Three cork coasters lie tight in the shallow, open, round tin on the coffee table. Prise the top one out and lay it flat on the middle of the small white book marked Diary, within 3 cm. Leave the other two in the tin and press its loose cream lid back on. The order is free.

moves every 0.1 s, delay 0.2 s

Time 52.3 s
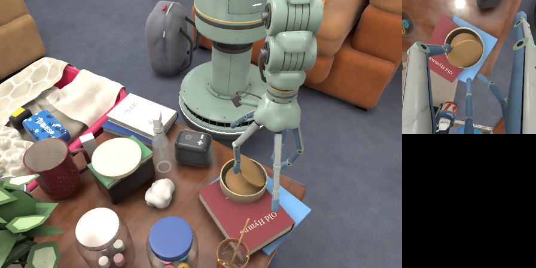C548 R541650363502600491597500525073t500427691i633457670m518525692r486520692l369457673e537537409

Rl498499498
Rl498499498
Rl494498495
hold
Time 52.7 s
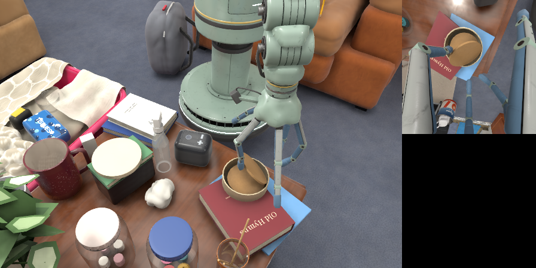C548 R541649363504600492597498524074t500429691i634457670m519526692r485521692l372458675e537536410

R500499501l497499497
R501498501l497499497
R501497501l498500498
R501497501
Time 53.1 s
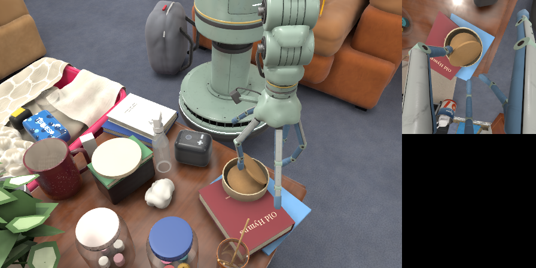C548 R541648363504600492597498524074t500429691i634457670m519526692r485521692l368457671e537536410

R500497501t500501500r499501500
R500498501t500503500i502499498m502502500r498503500l499500499
R500498502
Ri501500499
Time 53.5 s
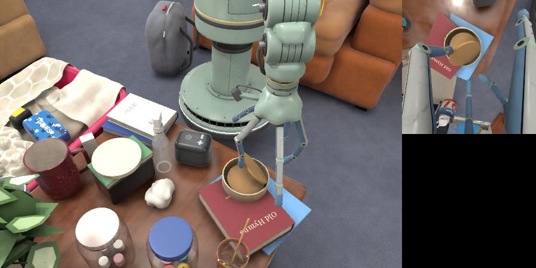C548 R542647364504600492597498524074t500429691i634457670m519526692r484522692l366456669e537534410

R500498501
hold
hold
Rt500504501i502499499m503504500r497504500l498499499
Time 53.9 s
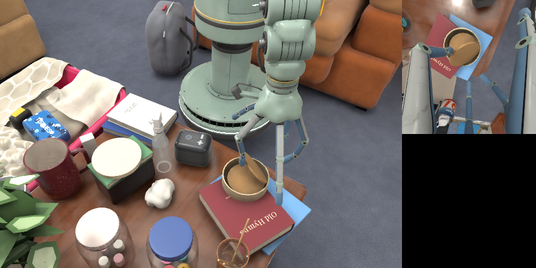C548 R542647364504600492597498524076t500431691i635456668m520528692r483524692l365456668e537533410

Rm504505500r496506500
Rt500504500
hold
hold
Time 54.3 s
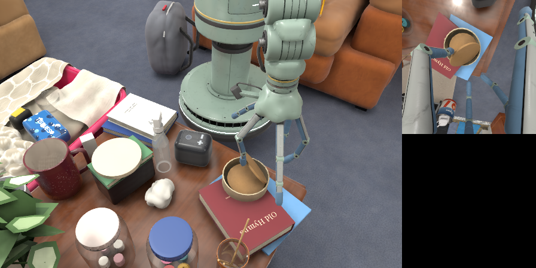C548 R542646364504600492597498524081t500434692i637455667m523532692r480528692l363455667e537533410

hold
hold
hold
hold
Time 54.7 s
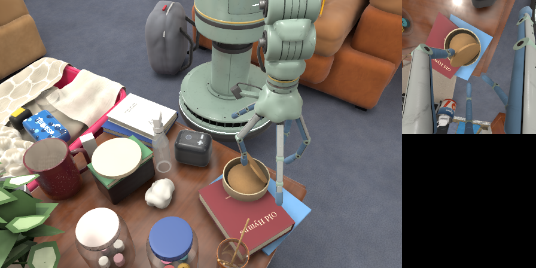C548 R542646364504600492597498524082t500436691i637456667m524533692r479529692l363455667e537533410

hold
hold
hold
hold
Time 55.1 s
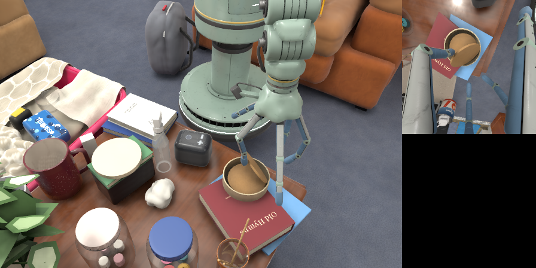C548 R542646364504600492597498524082t500436691i637456667m524533692r479530692l363455667e537533410

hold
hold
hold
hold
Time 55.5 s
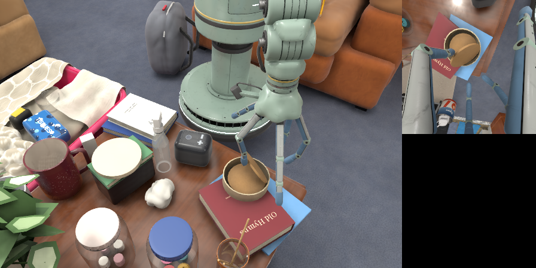C548 R542646364504600492597498524082t500436691i637456667m524533692r479530692l363455667e537533410

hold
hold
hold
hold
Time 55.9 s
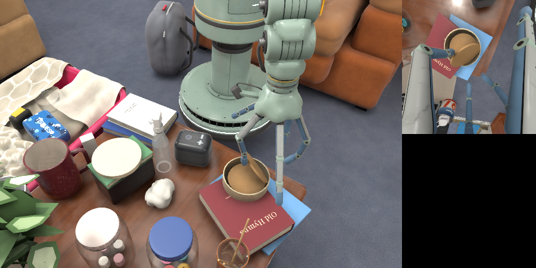C548 R542646364504600492597498524082t500436691i637456667m524533692r479530692l363455667e537533410

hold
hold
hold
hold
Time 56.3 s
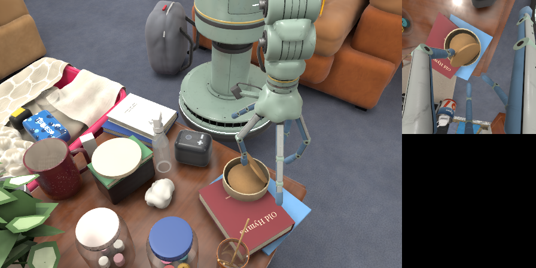C548 R542646364504600492597498524082t500436691i637456667m524533692r479530692l363455667e537533410

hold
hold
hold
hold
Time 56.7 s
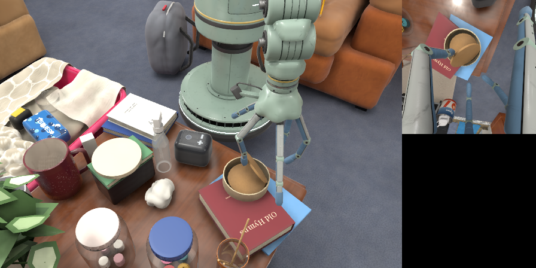C548 R542646364504600492597498524082t500436691i637456667m524533692r479530692l363455667e537533410

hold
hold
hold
R501499500
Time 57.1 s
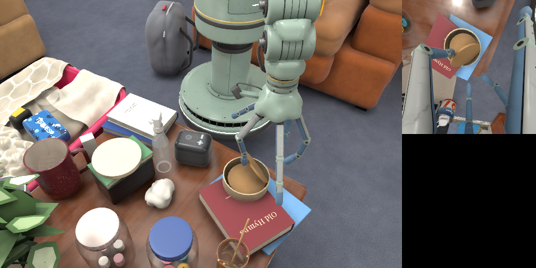C548 R542646364504600492597498524082t500436691i637456667m524533692r479530692l363455667e537533410

R502498501
R503498501
R503499501
R503500501
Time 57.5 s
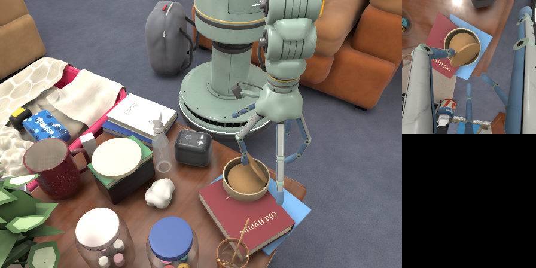C548 R542646365504600492597498524082t500436691i637456667m524533692r479530692l363455667e538532410

R503500501
R503500501
R502501501
R501503501
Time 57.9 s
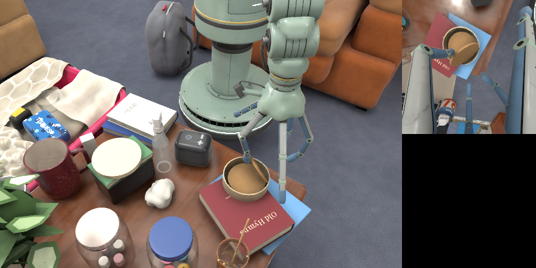C548 R544646365504600492597498524082t500436691i637456667m524533692r479530692l363455667e538532410

R501504501
R501505500
R500505500
R500504500
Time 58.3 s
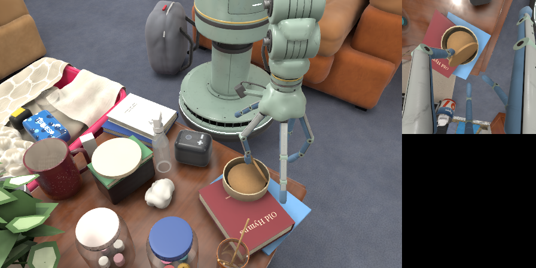C548 R544647366504600492597498524082t500436691i637456667m524533692r479530692l363455667e539533410

Rt500502500i501500499m501502500r496505500l499500499
Rt500504500
Rt500505500
Rt500504500
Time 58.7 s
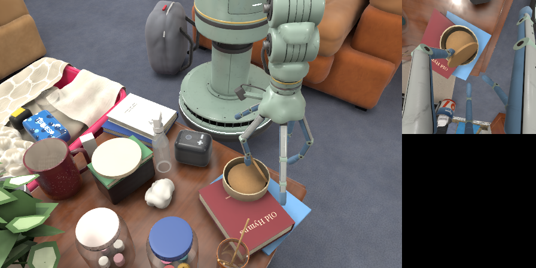C548 R544649366504600492597498524084t500437691i637455667m525534692r477532692l363455666e539534410

hold
Rm499499500r501498500
R498500500t500505500m497495500r503495500
R496499499
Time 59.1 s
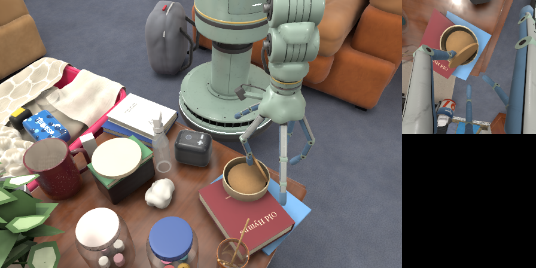C548 R544649366504600492597498524083t500442691i638455666m525535692r475534692l362455666e539534410

R495499499t500505500m497495499r503495499
R496500500t500505500m496495499r503495499
R496501500t500505500m497496500r503496500
R496501500t500505500m497497500r502497500
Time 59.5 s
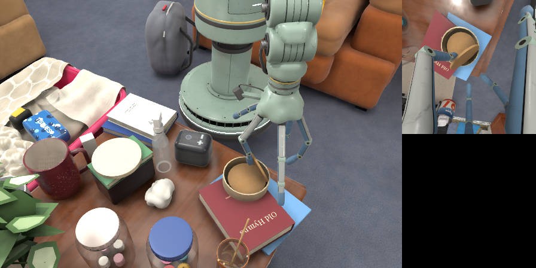C548 R543648365504600492597498524071t500447691i638455666m521529691r479529691l362455666e537534410

R496501500500500501500t500505500m497497500r502497500
R497500500t500505500m497496500r503496500
R497500499t500505500m497496500
R496501500t500505500m497496500r503496500
